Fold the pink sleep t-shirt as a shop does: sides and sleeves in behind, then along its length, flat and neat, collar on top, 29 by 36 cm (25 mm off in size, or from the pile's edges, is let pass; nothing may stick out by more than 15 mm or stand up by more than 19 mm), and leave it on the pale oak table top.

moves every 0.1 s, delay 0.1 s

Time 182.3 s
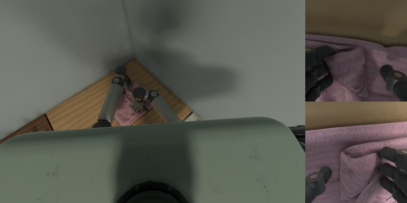C566 R479685324493599508423500436064t500458645i523540646m500540646r477540646e543632258 L448685364492599510577500564064t500541645i523460647m500459646r477461647e439629268 E496566

R503499502 L503500501
R503499501 L503500501
R504499502 L503499502500500499500
R504499502 L504498502
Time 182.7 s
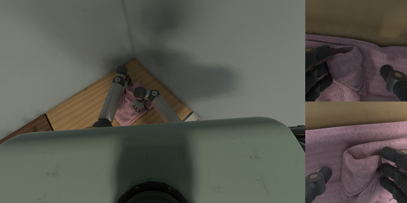C566 R480685326493599508423500436064t500458645i523540646m500540646r477540646e543632258 L449685365492599510577500564064t500541645i523460647m500460646r477461647e439628269 E496566

R504500502 L504499502
R503500501 L503499502499500500500
R504499501 L503499501
R504499502 L504499501
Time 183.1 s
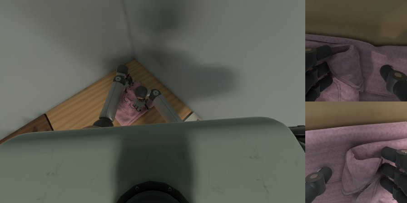C566 R481685327493599508423500436064t500458645i523540646m500540646r477540646e543632258 L451685366493599509577500564064t500541645i523460647m500460646r477461647e441628271 E496566

R503500502e502500500 L504499501
R503500502e502500500 L503499502
R504499501e501500501 L503500502
R504499502e500500502 L504499502
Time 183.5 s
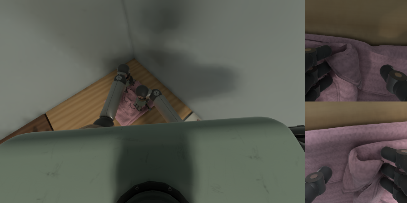C566 R483685328493599508423500436064t500458645i523540646m500540646r477540646e544632258 L452685367493599509577500564064t500541645i523460647m500460646r477461647e441627273 E496566

R503499502e500500502 L504499502
R502499501e500499502
Re500499501
hold
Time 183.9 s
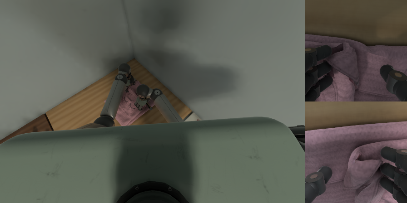C566 R484685329493599508423500436064t500458645i523540646m500540646r477540646e544632258 L453685368493599509577500564064t500541645i523460647m500460646r477461647e442627273 E496566

hold
hold
hold
L501499499
hold
hold
L501499499
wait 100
Re503501498
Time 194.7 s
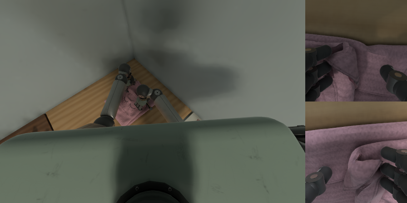C566 R484685329493599508423500436064t500458645i523540646m500540646r477540646e544632258 L453685368493599509577500564064t500541645i523460647m500460646r477461647e442627273 E496566

hold
Re504501498
R499499498500500499500 L499498497500500499500
R497498496500501498500 L496498494
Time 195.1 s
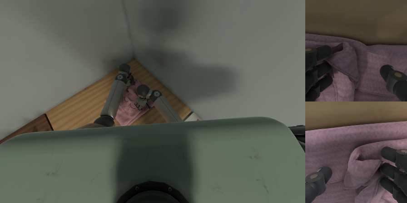C566 R483685329493599508423500436064t500458645i523540646m500540646r477540646e545633257 L453685368493599509577500564064t500541645i523460647m500460646r477461647e442627273 E496566

R494497496501501497500 L495498492501500498500
R493497497501500496500 L495497491502500498500
R494498499500500496500 L498498491502501497500
R495498501500500496500 L501499493502501497500
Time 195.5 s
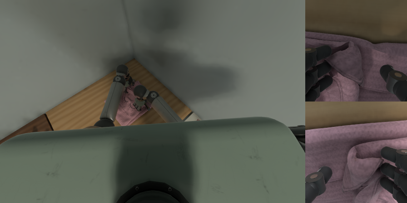C566 R481684328498600509423504436064t500458645i523540646m500540646r477540646e545632259 L451685365496599510577497564064t500541645i523460647m500460646r477461647e442629269 E496566

R495500504500500495500 L505500493502500497500
R496500506500500494500 L506500493502500497500
R498501505499500495500 L506501494502500497500
R500503503500500497500 L505502497501500497500
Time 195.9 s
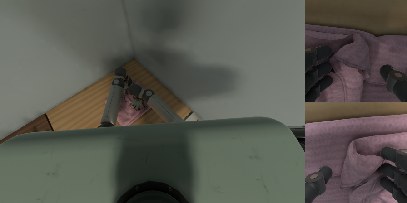C566 R479684330505599509423510436064t500458645i523540646m500540646r477540646e543631265 L453685362501599513577492563064t500541645i523460647m500460646r477461647e444630264 E496566

R502504502500500498500 L504505499501500498500
R503505502 L504506501
R502504501500500499500 L504504500
L502500500
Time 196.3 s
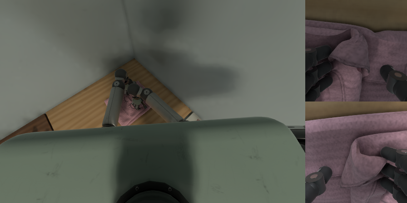C566 R480686331509599508424512437064t500458645i523540646m500540646r477540646e542630268 L455687362504599514577488563064t500541645i523460647m500460646r477460647e446631263 E496566

hold
hold
hold
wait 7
R502500501 L502500501
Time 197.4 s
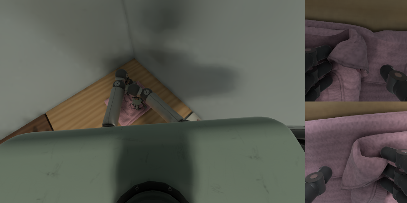C566 R480687331510599508424512437064t500458645i523540646m500540646r477540646e542630268 L455687362504599514577488563064t500541645i523460647m500460646r477460647e446631263 E496566

R504501502 L504501502
R506501503 L506501503
R507500504 L506500504
R507499505 L507499505
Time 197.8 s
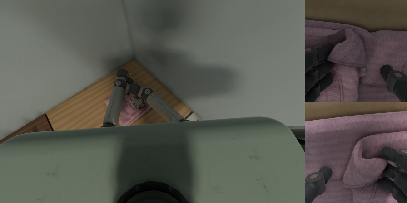C566 R482687333510599508424512436064t500458645i523540646m500540646r477540646e543630269 L457688364504599514577488563064t500541645i523460647m500460646r477460647e446630265 E496566

R507499505m500499501 L507499505
R508500505 L508499505
R508500505 L508499505
R508499505 L508499505
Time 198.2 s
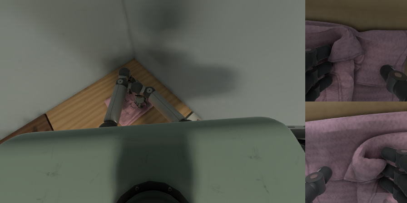C566 R485687335510599508424512437064t500458645i523540646m500540647r477540646e544630269 L460688366504599514577488563064t500541645i523460647m500460646r477460647e447629267 E496566

R507499506 L507499505
R507500505 L507499505
R507500504m500500499 L507500504
R506499504 L506499504
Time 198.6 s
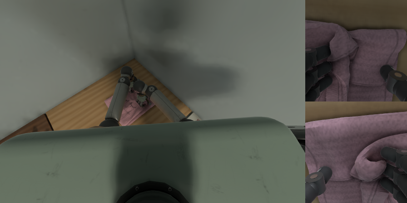C566 R488687337510599508424512437064t500458645i523540646m500540647r477540646e545630269 L463688369504599514577488563064t500541645i523460647m500460646r477460647e448628270 E496566

R505499503r500499500 L505498503
R503499502 L503499501
hold
hold
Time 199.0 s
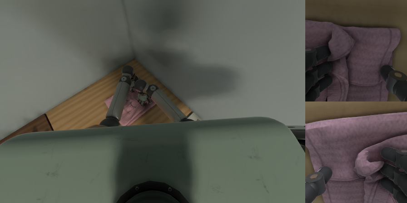C566 R489687339510599508424512436063t500458645i523540646m500539646r477540646e545630270 L464688370503599514577488563064t500541645i523460647m500460646r477460647e448627271 E496566

hold
R500500499m500501500
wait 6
R502499500 L502499501
R505499501 L504499503
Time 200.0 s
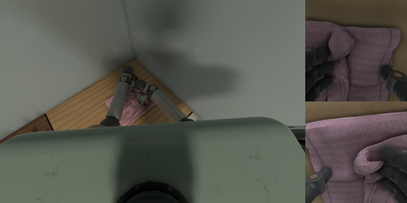C566 R489687339510599508424512436064t500458645i523540646m500540646r477540646e545630270 L464688370504599514577488563064t500541645i523460647m500460646r477460647e449627271 E496566

R507500503m500501501 L505499504
R507500503 L506499504
R508499504r500499501 L507499505
R509499504 L507499506
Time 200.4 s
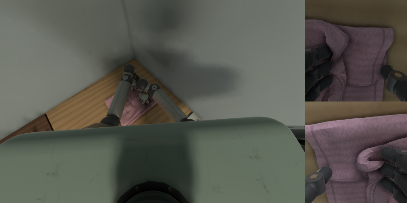C566 R492687341509599508424512437065t500458645i523540646m500541647r477540647e546630270 L467688372504599514577488563064t500541645i523460647m500460646r477460647e450626274 E496566

R509500504 L507500506
R509500503 L507499506
R509500503m500499500 L506499505
R508500503r500499499 L506499505
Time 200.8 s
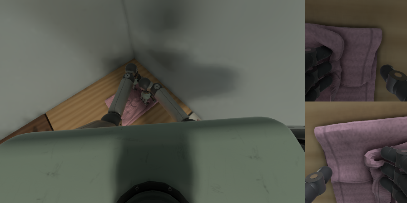C566 R496687343509599508424512437065t500458645i523540646m500541647r477540647e548630270 L470688375503599514577488563064t500541645i523460647m500460646r477460647e451624277 E496566

R506499503 L505499504
R505499502r500499499 L505499503
hold
hold
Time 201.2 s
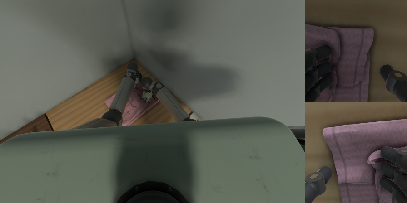C566 R498687344510599508424512437064t500458645i523540646m500540647r477539646e548630270 L471688377503599514577488563064t500541645i523460647m500460646r477460647e452623279 E496566

Rm500500499
Rr500501500
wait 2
L500499500
R503500501 L502499501
R505500503 L504499503
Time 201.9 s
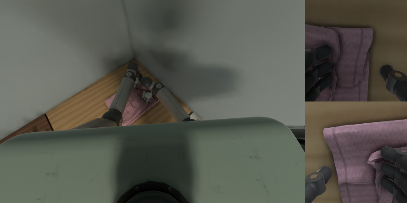C566 R498687344510599508424512437064t500458645i523540646m500541646r477540646e549630270 L472688377503599514577488563064t500541645i523460647m500460646r477460647e452623280 E496566

R507500504 L506499504
R507499504 L506499505i500501500
R508499504 L506499505
R508499504 L506500504
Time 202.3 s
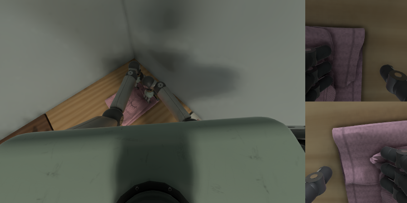C566 R501687346510599508424512437064t500458645i523540646m500540646r477540646e549630270 L474688379503599514577488563064t500541645i523460647m500460646r477460647e453621282 E496566

R508500504 L507499505
R508499504501500500500 L507499504501501499500
R508499504 L507498504502501499500
R507499504502500499500 L505498504503500500500
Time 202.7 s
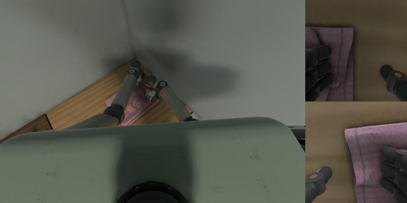C566 R504687348510599508424513437064t500458645i523540646m500540646r477540646e550630270 L477688381504599515577487562064t500541645i523460647m500460646r477460647e455619284 E496566

R506498503 L505498504503500500500e498498503
R506498502502500499500 L504498503502500499500
R505499502502500498500 L503498502502500499500
R504499501502500498500 L504498501502500499500
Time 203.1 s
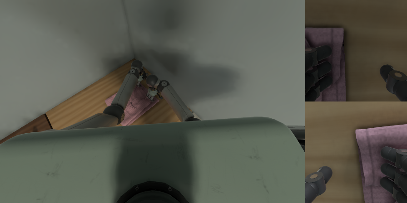C566 R507687349511599511424516437064t500458645i523540646m500540646r477540646e553630271 L479687383505598519577484562064t500541645i523460647m500460646r477460647e454619285 E496566

hold
R501499499 L500499499501500500500
hold
hold
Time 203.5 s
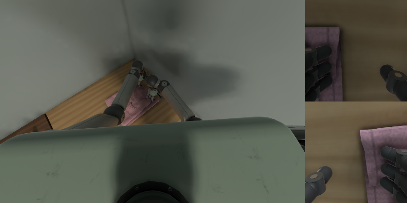C566 R508687350512598512424517437064t500458645i523540646m500540646r477540646e554630272 L479687384505598520577483561064t500541645i523460647m500460646r477460647e455619284 E496566

hold
R500497499 L498488499501500500500
R500494499501500501500 L496477499501500501500
R500492498 L493475497501500501500
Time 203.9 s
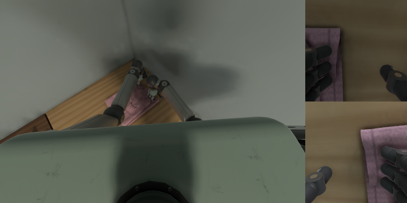C566 R508686350512598513424517437064t500458645i523540646m500540646r477540646e554630271 L478683384505598521577483561064t500541645i523460647m500460646r477460647e454620283 E496566

R500492498 L489479494501500501500
R500491499501500501500 L483481489501500502500
R500491499 L476481484
R500491498501500501500 L470483479500500502500
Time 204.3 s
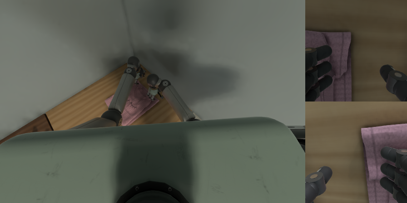C566 R508682350511598514424517438064t500458645i523540646m500540646r477540646e553631269 L471674380503597523578483561064t500541645i523460647m500460646r477460647e450624278 E496566

R500491498e503501497 L465484476500500502500
R500491498501500501500e504501497 L464486475499500502500
R501491497502500501500e501501497 L464489474499499502500
R502491497502500501500 L463491474499499502500
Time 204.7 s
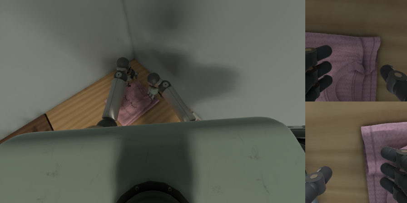C566 R508679349509598515424517438064t500458645i523540646m500540646r477540646e555631268 L458668371500597523578486561064t500541645i523460647m500460646r477460647e445628271 E496566

R502491496501500502500 L464493475
R502491495501500503500 L463493475498500502500
R501491494501500503500 L462493473
R502491494501500503500 L461494473499500502500
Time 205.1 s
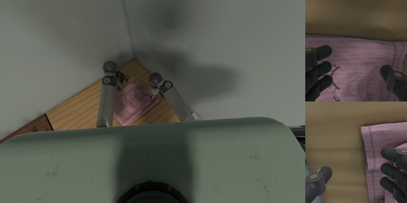C566 R509675348506598517423516438064t500458645i523540646m500540646r477540646e554632265 L441665360498598521578488562064t500541645i523460647m500460646r477460647e441631261 E496566

R502491494 L462495473499499502500e500504483
R503492494501500502500 L462495473498499502500e501503485
R503493493501500503500 L463497473e499503486
R503493493500500503500 L464498474499500502500e498503486
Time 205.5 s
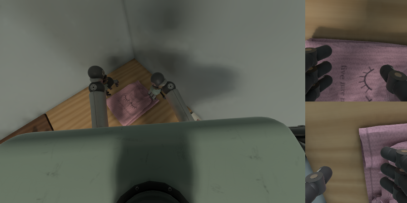C566 R510672345502598519423513438064t500458645i523540646m500540646r477540646e553633259 L422663347496598519578491562064t500541645i523460647m500460646r477460647e440634251 E496566

R503493494500500502500 L466498474498500502500
R503494494501499502500 L467499474498499502500
R504495493501500502500 L470501476498499502500
R503495493500500503500 L471502477498500502500
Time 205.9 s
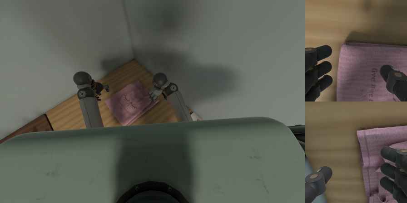C566 R511669343498598519422511438064t500458645i523540646m500540646r477540646e552634255 L407663337493598517577494563064t500541645i523460647m500460646r477460647e440634246 E496566

R503495494 L473502478497500501500
R503496494500500502500 L475502480497499501500
R503497494500500502500 L476502481497499501500
R503497494500500502500 L479502482498500501500
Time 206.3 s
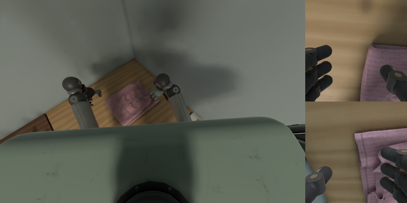C566 R512667340495598519422508438064t500458645i523540646m500540646r477540646e549634250 L396665328492599513577498564064t500541645i523460647m500460646r477460647e440635243 E496566

R503497494 L483502484498500501500
L490501490
hold
hold
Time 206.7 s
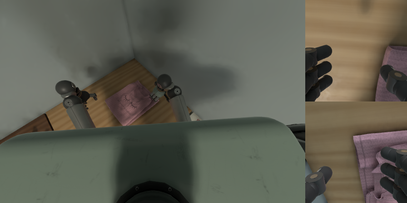C566 R512667339494598519422507438064t500458645i523540646m500540646r477540646e549634249 L391666324492599511577499564064t500541645i523460647m500460646r477460647e439635243 E496566

hold
L507500504
L514501508
L518502510
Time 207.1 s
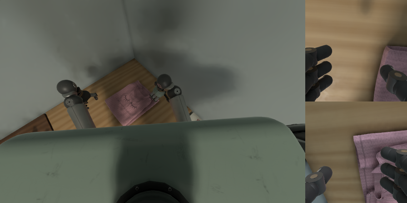C566 R512667339494598519422507438064t500458645i523540646m500540646r477540646e549634249 L392666325492599511577500564064t500541645i523460647m500460646r477460647e439635242 E496566

L520503511500500499500
L521504512
L521506513500500498500
L521508512499500498500
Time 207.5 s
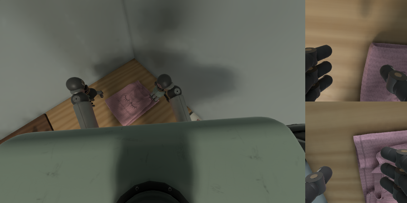C566 R512667339494598519422507438064t500458645i523540646m500540646r477540646e549634249 L402668331493599510577499564064t500541645i523460647m500460646r477460647e438635244 E496566

L521509512499500497500
L519510511499500497500
L519511510499500497500
L518512509498500497500
